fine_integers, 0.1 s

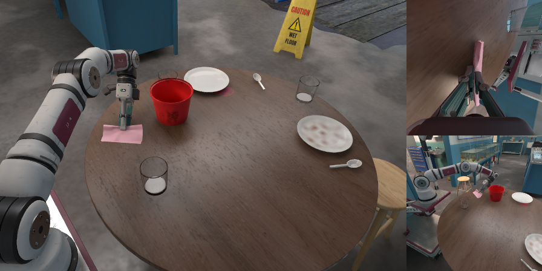R 720 361 24, -47 -60 -65, -40 -51 76, 2. Camera 410 -423 758, 48 54 -69, 78 -62 5
72001,36088,2356,21737,-7581,-3497,169

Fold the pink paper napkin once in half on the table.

71839,35898,2797,22639,-7886,-3215,299
